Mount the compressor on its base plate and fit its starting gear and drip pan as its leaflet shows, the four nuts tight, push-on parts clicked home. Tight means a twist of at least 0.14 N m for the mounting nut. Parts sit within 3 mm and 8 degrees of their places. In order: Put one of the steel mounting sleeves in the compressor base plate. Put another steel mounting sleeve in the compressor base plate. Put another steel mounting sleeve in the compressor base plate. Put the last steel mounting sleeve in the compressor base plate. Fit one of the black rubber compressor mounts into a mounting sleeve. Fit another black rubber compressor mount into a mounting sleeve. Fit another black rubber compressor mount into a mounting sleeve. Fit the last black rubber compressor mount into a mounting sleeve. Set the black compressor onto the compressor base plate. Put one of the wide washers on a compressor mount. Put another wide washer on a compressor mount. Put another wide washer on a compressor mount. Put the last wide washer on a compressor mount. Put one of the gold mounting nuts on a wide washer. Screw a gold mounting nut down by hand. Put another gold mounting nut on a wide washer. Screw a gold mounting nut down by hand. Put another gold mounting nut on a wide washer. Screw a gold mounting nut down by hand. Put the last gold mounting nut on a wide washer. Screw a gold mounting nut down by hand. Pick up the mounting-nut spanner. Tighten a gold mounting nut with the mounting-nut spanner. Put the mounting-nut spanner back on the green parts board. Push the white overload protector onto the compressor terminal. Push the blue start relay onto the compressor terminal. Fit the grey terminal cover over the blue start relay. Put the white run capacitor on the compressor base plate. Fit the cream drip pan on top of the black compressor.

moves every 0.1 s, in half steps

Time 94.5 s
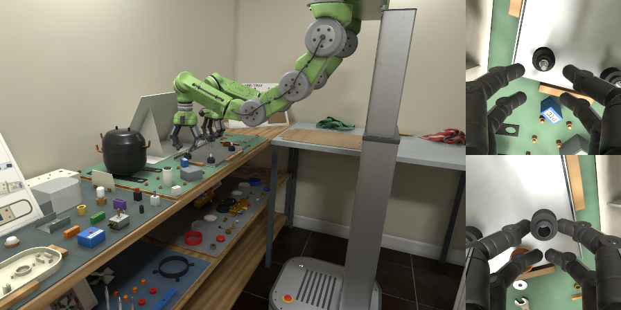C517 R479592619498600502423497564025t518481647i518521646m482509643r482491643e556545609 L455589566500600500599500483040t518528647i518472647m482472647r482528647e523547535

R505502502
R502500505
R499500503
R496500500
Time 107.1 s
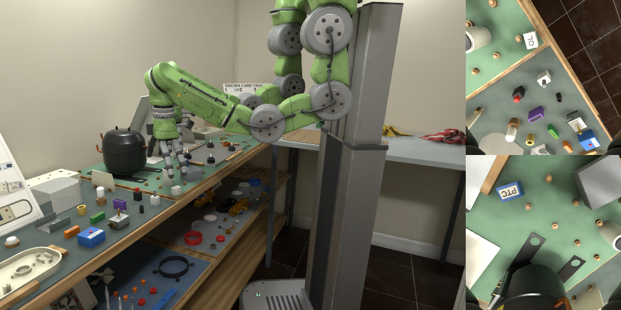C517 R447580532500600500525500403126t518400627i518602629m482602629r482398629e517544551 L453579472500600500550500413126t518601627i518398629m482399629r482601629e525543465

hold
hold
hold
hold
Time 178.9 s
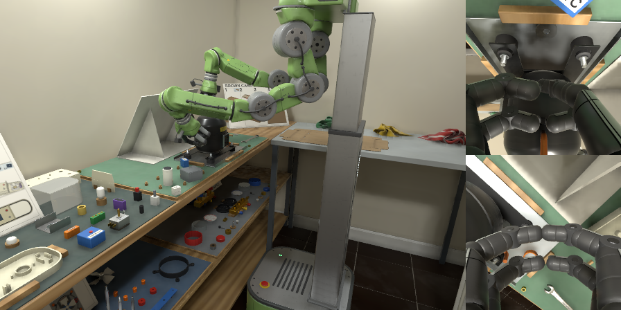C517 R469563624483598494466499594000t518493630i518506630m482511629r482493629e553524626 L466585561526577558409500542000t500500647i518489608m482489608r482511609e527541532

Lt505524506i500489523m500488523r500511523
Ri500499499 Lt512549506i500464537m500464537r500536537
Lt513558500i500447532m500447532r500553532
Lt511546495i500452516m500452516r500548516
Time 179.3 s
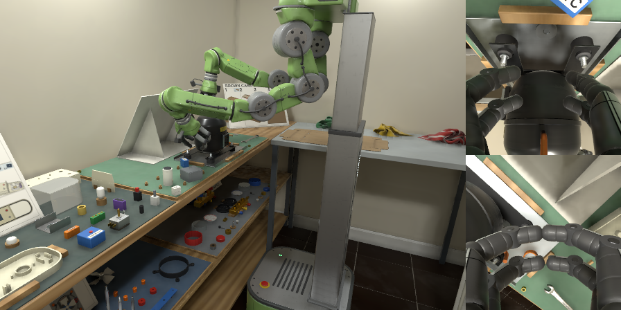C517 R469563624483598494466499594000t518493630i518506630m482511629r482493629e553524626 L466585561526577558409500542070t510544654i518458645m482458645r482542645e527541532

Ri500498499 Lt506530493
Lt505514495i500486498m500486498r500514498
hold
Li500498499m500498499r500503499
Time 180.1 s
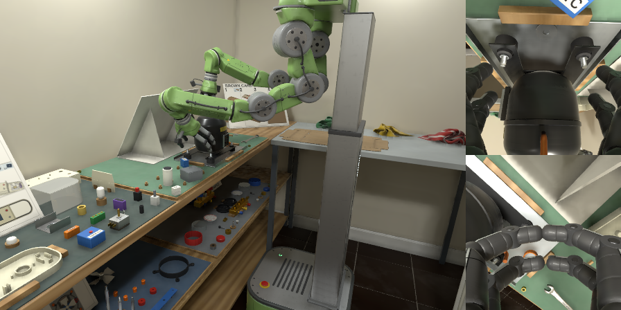C517 R469563624483598494466499594000t518493630i518506630m482511629r482493629e553524626 L467585561526577558409500542109t518563647i518438647m482438647r482563647e527541532

L501502502t500493500i500511500m500511500r500490500
Lt500495500i500511500m500511500r500490500
L503502501t500495500i500511500m500511500r500490500
L503502501t500494500i500511496m500511496r500490499
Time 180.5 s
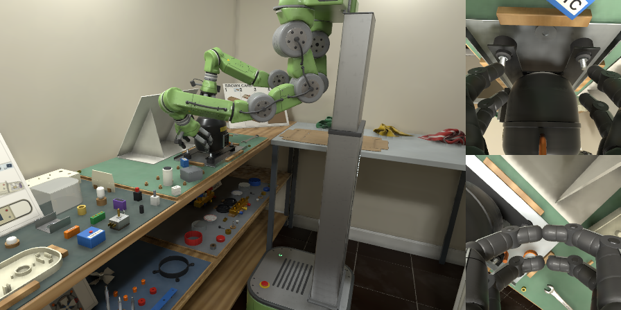C517 R469563624483598494466499594000t518493630i518506630m482511629r482493629e553524626 L466586561526577558409500542088t518555647i518451647m482451647r482551647e527542532

L503502503502500499500t500492500i500511491m500511491r500489495
Ri500497499 Lt500491500i500512486m500512486r500489490
L503502501t500491497i500511488m500512488r500487485
L503502501t500491493i500511492m500511492r500489488
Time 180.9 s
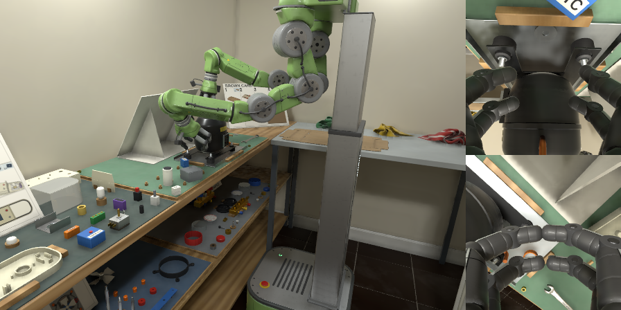C517 R469563624483598494466499594000t518493630i518506630m482511629r482493629e553524626 L466586562527576559409500542062t518544646i518467634m482467634r482536638e527542532

L503502501t500492490i500509497m500509497r500490493
L503502503t500489487i500502499m500502499r500497498
Lt500489490i500503499m500503499r500496499
L501502502t500491494r500497500
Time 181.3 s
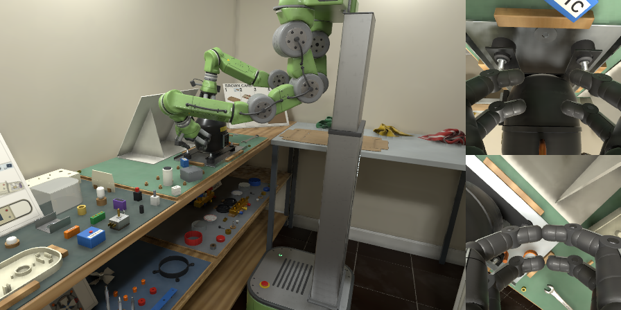C517 R469563624483598494466499594000t518493630i518506630m482511629r482493629e553524626 L467587562527576559409500542042t518531632i518473631m482474631r482528631e527543533

L501502502t500494498i500502500m500502500
L503502503t500504504i500505499m500505499r500495499
Lt500496500i500515494m500515494r500485494
L503502501502500499500t500497499i500499500m500499500r500499500
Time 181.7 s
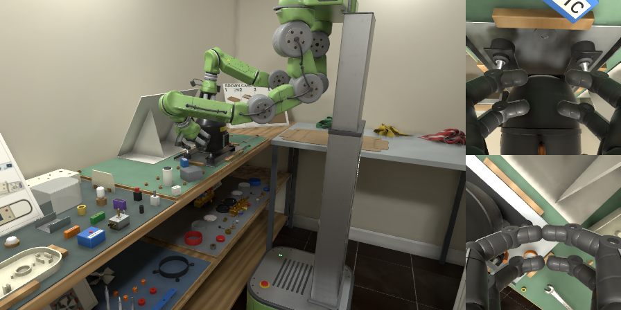C517 R469564624483598494466499594000t518493630i518506630m482511629r482493629e553524626 L467588562527576559409500542033t518529633i518480629m482480629r482521629e527543533

L503502501i500496501r500504501
L503502501i500492503m500492503r500508503
hold
L501502502
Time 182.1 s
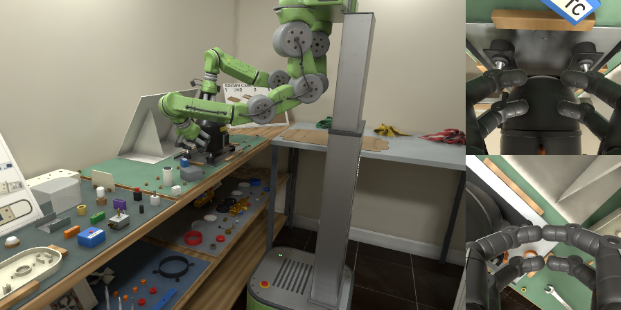C517 R469564624483598494466499594000t518493630i518506630m482511629r482493629e553524626 L467588562527576560409500542032t518524631i518476630m482476630r482524630e527544533

hold
Ri500498499 L503500501
L503500501
hold
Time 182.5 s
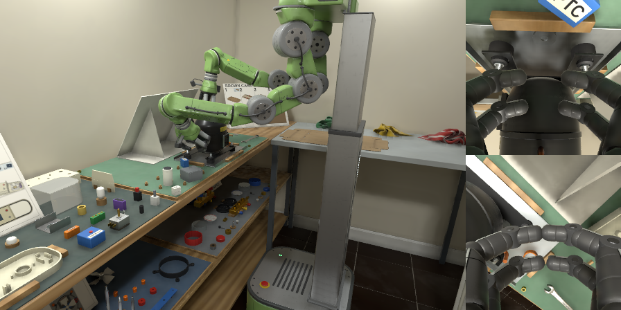C517 R469563624483598494466499594000t518493630i518506630m482511629r482493629e553524626 L466589563527576559409500542032t518524631i518476630m482476630r482524631e526544533

L503500501
hold
L503508503
L503520503
L503528503
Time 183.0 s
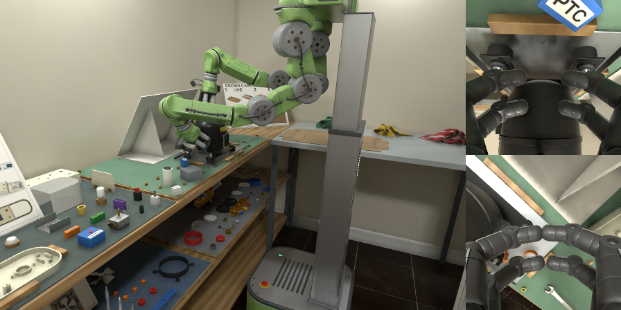C517 R469563624483598494466499594000t518493630i518506630m482511629r482493629e553525626 L467591563527576559409500542032t518524631i518476630m482476630r482524631e526545533

L503530503
L503528503
L503524501
L503520501
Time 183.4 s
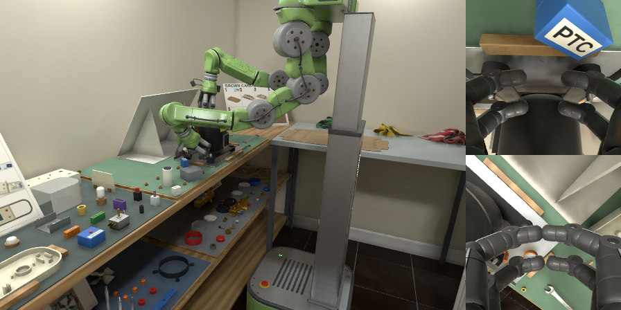C517 R469563624483598494466499594000t518493630i518506630m482511629r482493629e553524626 L467598563527576559409500542032t518524631i518476630m482476630r482524631e527548533

L503516501
L504512500
hold
L501504502
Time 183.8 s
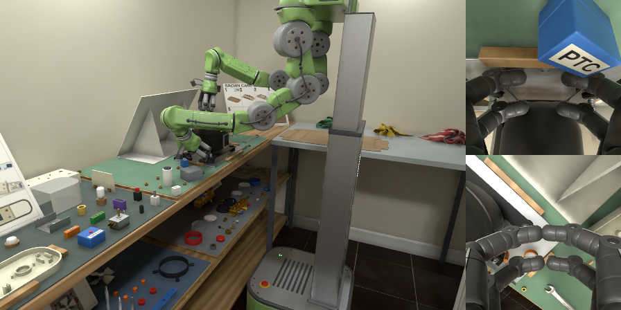C517 R469563624483598494466499594000t518493630i518506630m482511629r482493629e553525626 L467600563527576560409499541032t518524631i518476630m482477630r482522630e527549533

Lr500503501
Lt500498500r500502502
L502500504501500497500t500497500i500501500m500501500r500500501
L501500502505500496500t500495498i500505498m500505498r500497499
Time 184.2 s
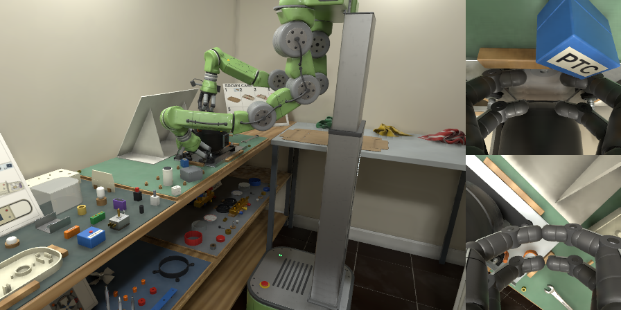C517 R469563624483598494466499594000t518493630i518506630m482511629r482493629e553524626 L467600563527575560409499541031t518523631i518476630m482476630r482521630e527550533

L501500502506500495500t500494498i500509497m500509497r500493497
L503500501508500494500t500501500i500501500m500501500r500502501
L503500501i500498502m500498502
Lt500503501
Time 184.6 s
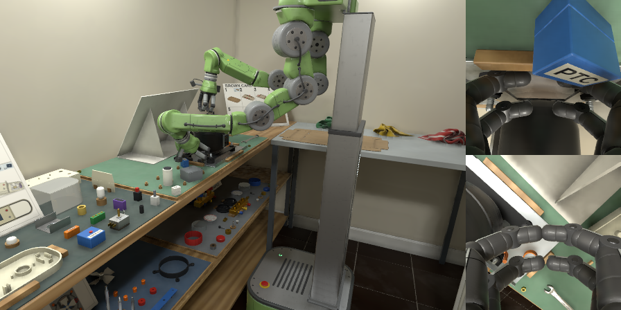C517 R468564624483598494466499594000t518493630i518506630m482511629r482493629e553524626 L467600564529571564409501541024t518520629i518480629m482480629r482519629e525549532

Lt500503502
Li500497502r500504501
Lt500500502i500499502m500501500r500501501
Lt500495501i500504501m500505500r500496501
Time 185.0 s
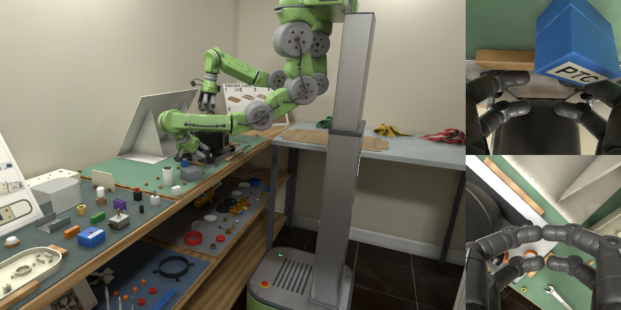C517 R469563624483598494466499594000t518493630i518506630m482511629r482493629e553524626 L467600563529571564409500541026t518521631i518479630m482479631r482520630e525549532

hold
Lt500495500i500505500m500505500r500495500
Lt500501500i500501500m500505500r500495500
Lm500505500r500495500
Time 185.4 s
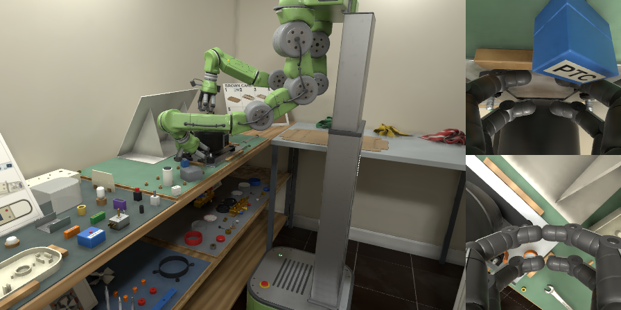C517 R469563624483598494466499594000t518493630i518506630m482511629r482493629e553524626 L467600563529571564409501541022t518519631i518481631m482485631r482514631e525549532

Lm500505500r500495500
Lm500505500r500495500
Lm500505500r500495500
Lm500505500r500495500
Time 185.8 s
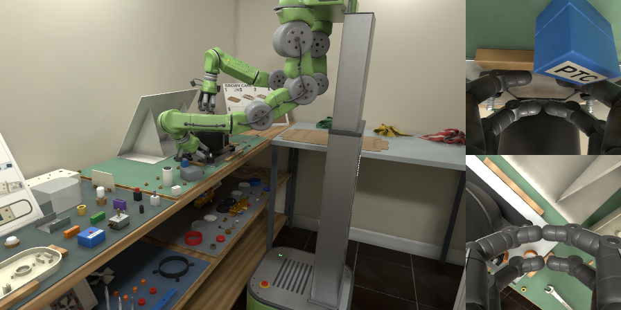C517 R469563624483598494466499594000t518493630i518506630m482511629r482493629e553525626 L467600563529571564409501541022t518519630i518481631m482491631r482509631e525549532

Lm500505500r500495500
Ri500499499 Lt500498500i500502500m500501499r500498499
L503500501t500496499i500505498m500503497r500496497
Li500506497m500504496r500496496
Lt500494498i500507497m500505497r500495497
Ri500498499
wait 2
L503494501
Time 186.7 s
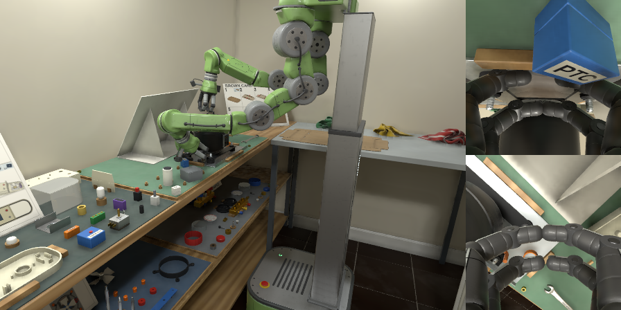C517 R469563624483598494466499594000t518493630i518506630m482511629r482493629e553524626 L467600563529571564409500541021t518518631i518481631m482493629r482506630e525549532

L503490501
L503484501t500496498i500507498m500504499r500497499
L503482501i500505498m500502499r500498499
L503478501
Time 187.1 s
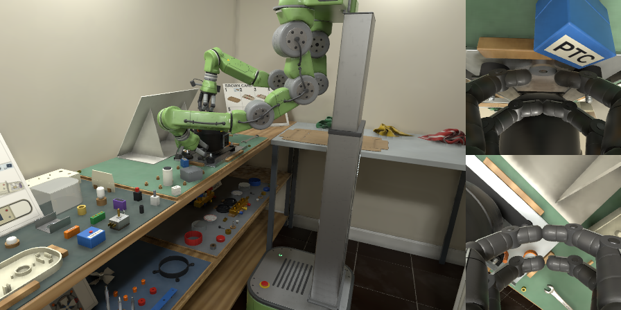C517 R469563624483598494466499594000t518493630i518506630m482511629r482493629e553524626 L467597563529571564409500541021t518518631i518481631m482493630r482506630e525548532

L503476501i500506498m500502499
L503476501
Ri500497499 L503478501
L503486501
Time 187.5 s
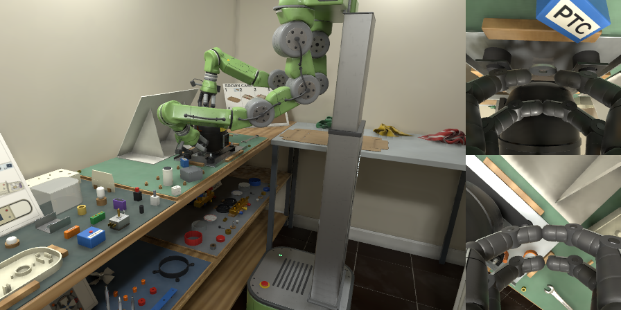C517 R469563624483598494466499594000t518493630i518506630m482511629r482493629e553524626 L467592564529571564409500541021t518518631i518481632m482493630r482506630e525547532

L503494501501500497500
hold
hold
L497486493498498501500
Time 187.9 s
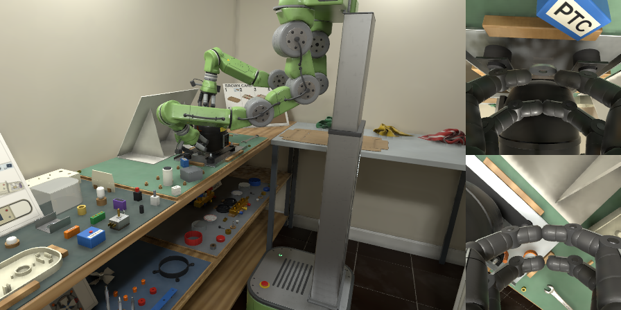C517 R469564624483598494466499594000t518493630i518506630m482511629r482493629e553524626 L467592564530571564409501541021t518518631i518481632m482493630r482506630e525546532

L489474485494492501500
L468478477479472496500
L446490472464448494500
L429496468459430497500
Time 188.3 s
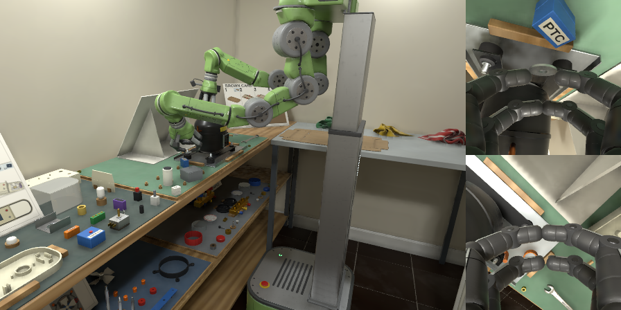C517 R469563624483598494466499594000t518493630i518506630m482511629r482493629e553524626 L457589558516581556402509515021t518518631i518481632m482493630r482506630e524546532

L424500468460422498500
L424500468466416502500i500507497m500503499
L424500468473414508500i500507496m500504498r500497498
L426502467480412513500i500508496r500496498
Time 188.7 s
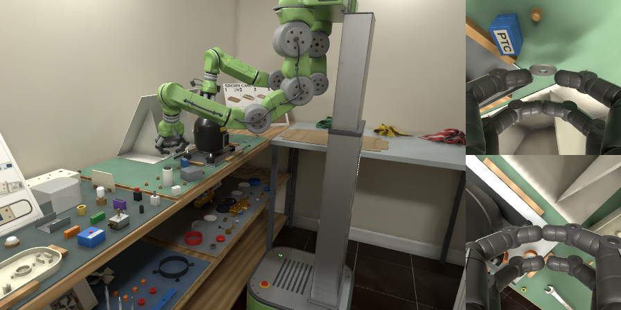C517 R469564624483598494466499594000t518493630i518506630m482511629r482493629e553524626 L440590550486592537411504454021t518518631i518481631m482493630r482506630e523552533

L425502470486412517500t500495498m500504498
L425504470495412522500
L424504468502412528500
L424504468506414532500
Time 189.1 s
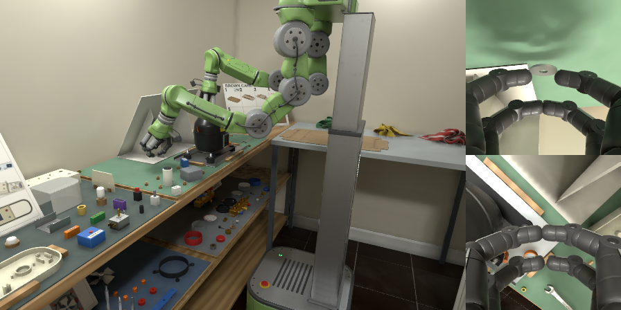C517 R469563624483598494466499594000t518493630i518506630m482511629r482493629e553525626 L423591543455588515457493410021t518518632i518481631m482494630r482506630e525557534

L424504468512418536500
L430510472515426539500
L441518476517438538500
L465532485512462527500
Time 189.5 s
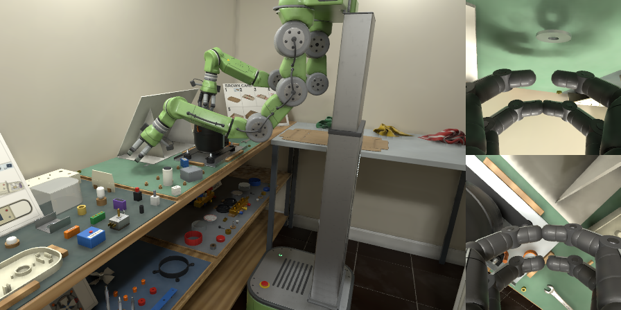C517 R469563624483598494466499594000t518493630i518506630m482511629r482493629e553525626 L408594537432573495506499400012t518514630i518486629m482494630r482506630e526561536

L486540493507484515500t500496499i500505499m500506498r500494498
L499536498
L503522501t500496501i500501502m500502500r500498500
Lt500496501i500502502m500502500
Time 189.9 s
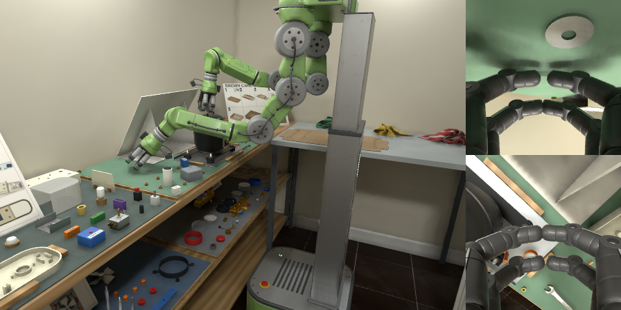C517 R469563624483598494466499594000t518493630i518506630m482511629r482493629e553525626 L406600536430571494509501400005t518510630i518489629m482493631r482506631e527563536

Lt500496501i500503502
Ri500498498 Lt500501501i500501501m500497500r500503500
L503484501t500508500i500494500m500491499r500510499
Ri500498499 L503468501t500514501i500488500m500486499r500515499
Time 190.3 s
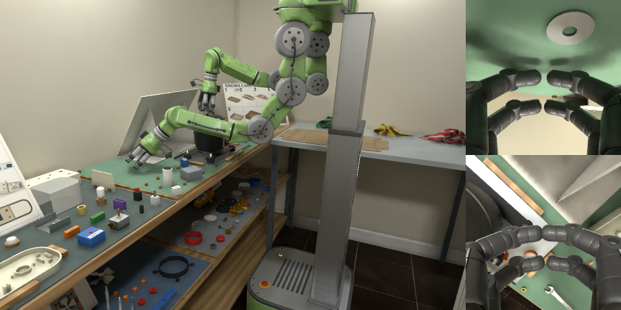C517 R469564624483598494466499594000t518493630i518506630m482511629r482493629e553525626 L406598536430571494509501400009t518513631i518488630m482489631r482511631e528563536

L508462499494508492500t500516501i500484500m500483499r500517499
L517470494485518481500m500488500r500512500
L527482492475534465500
L537494490470548452500
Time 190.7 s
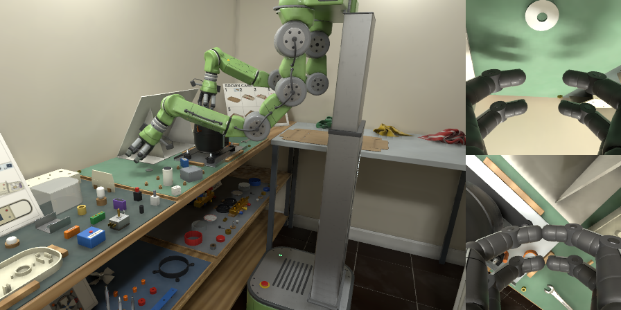C517 R469563624483598494466499594000t518493630i518506630m482511629r482493629e553525626 L411594535442581496490488401036t518526632i518475631m482475630r482525631e524560536

L543500487468560444500t500500499
L544502487472566442500
L544504487480570441500
L544504487487570442500
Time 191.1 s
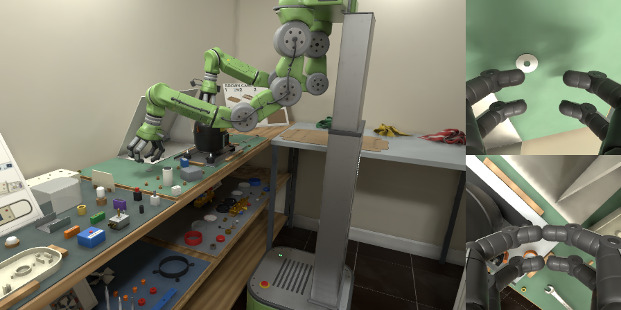C517 R469564624483598494466499594000t518493630i518506630m482511629r482493629e553525626 L421595532478597499440485421036t518526631i518474631m482474631r482526631e512551534

L537502490492560453500
L530500493497546464500
L520500495499528478500
L510498498500510489500
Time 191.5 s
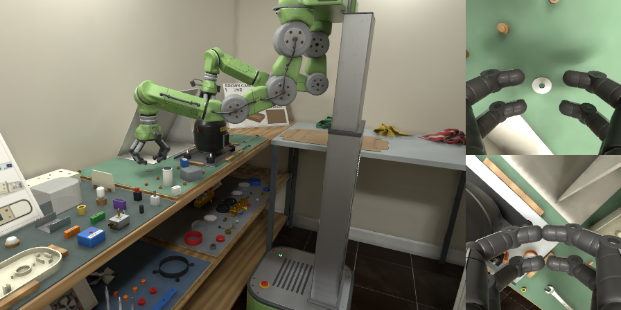C517 R468564624483598494466499594000t518493630i518506630m482511629r482493629e553525626 L426596531499600500418499442036t518526631i518474631m482474631r482526631e504544533

L504498500
L503498501500500500500
hold
hold
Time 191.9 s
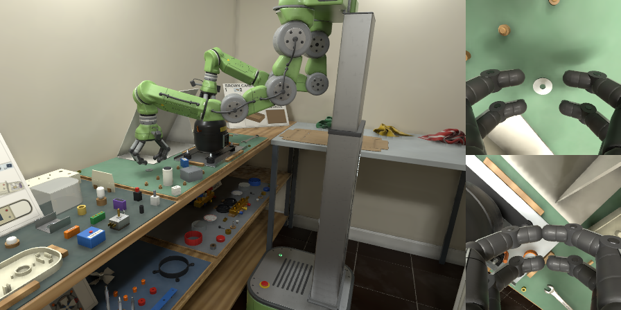C517 R469563624483598494466499594000t518493630i518506630m482511629r482493629e553525626 L426596531500600500418500442036t518526631i518474631m482474631r482526631e503543533

L503512501
L503530501
L503540501
L503540501
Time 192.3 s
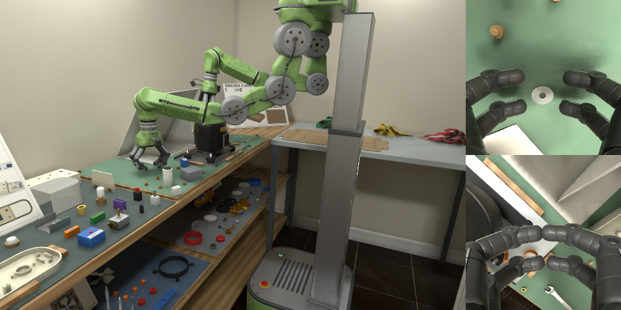C517 R469563624483598494466499594000t518493630i518506630m482511629r482493629e553525626 L426602531500600500418500442036t518526631i518474631m482474631r482526631e503545533

L503528501
hold
hold
hold
hold
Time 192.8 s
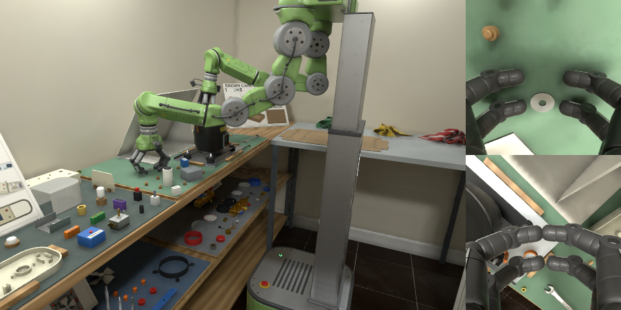C517 R469563624483598494466499594000t518493630i518506630m482511629r482493629e553525626 L426605531500600500418500442036t518526631i518474631m482474631r482526630e504546533

Lt500495500i500504500m500504500r500496500
Lt500494500i500505500m500505500r500495500
Li500505500m500505500r500495500
Li500505500m500505500r500495500
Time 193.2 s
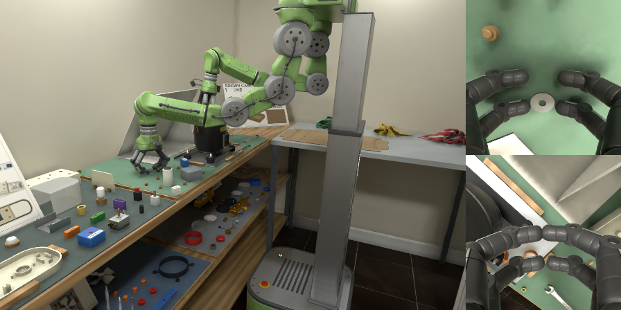C517 R469564624483598494466499594000t518493630i518506630m482511629r482493629e553525626 L426605531500600500418500442026t518520631i518479630m482479630r482521630e504546533

Lt500499500i500505500m500505500r500495500
Lt500498500i500505500m500505500r500495500
Lt500497500i500505500m500501500r500499500
Lt500496500i500505500m500500499r500500499
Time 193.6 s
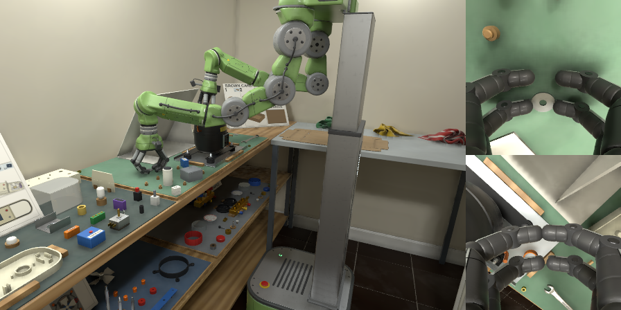C517 R469563624483598494466499594000t518493630i518506630m482511629r482493629e553524626 L426605531500600500418500442018t518518631i518484631m482481631r482519631e504546533

Lt500496500i500505500m500500499r500500499
Lt500496500i500505500
Lt500497500i500505500
Lt500497500i500505500
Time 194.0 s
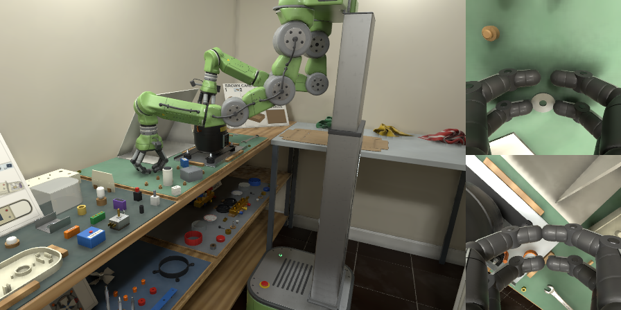C517 R469564624483598494466499594000t518493630i518506630m482511629r482493629e553525626 L426605531500600500418500442007t518514631i518490631m482481630r482519630e504546533

Lt500497500i500505500
Lt500497500i500505500
Ri500497499 Lt500497500
Lt500497500
Lt500497500
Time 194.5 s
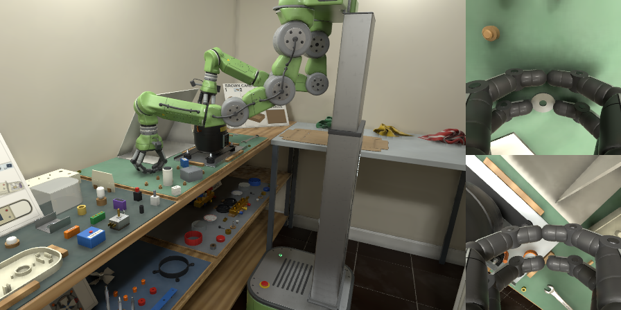C517 R469564624483598494466499594000t518493630i518506630m482511629r482493629e553525626 L426605531500600500418500442000t518509631i518495631m482481630r482519630e504546533

Rt500502499 Lt500496500
hold
Lt500496499
Lt500500498i500503498m500502499r500498499
Lt500498497i500506496m500505498r500495498
Lm500506498r500494498
L503498501
hold
Ri500498498
hold
hold
Ri500498499
hold
Lt500500499i500502499m500503499r500497499
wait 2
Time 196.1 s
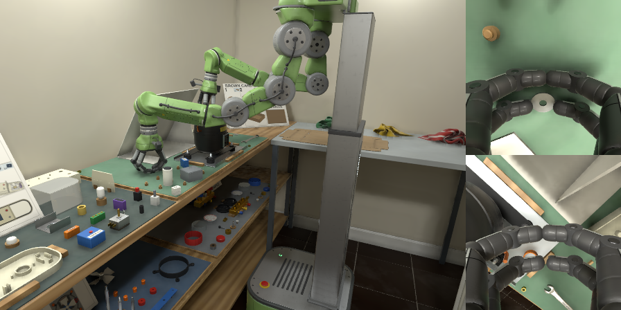C517 R469563624483598494466499594000t518493630i518506630m482511629r482493629e553525626 L426605531500600500418500442000t518509630i518496630m482481631r482519631e504546533

L503490501
L503478501
Rt500501500 L502464504500508500500
L504454509500518500500
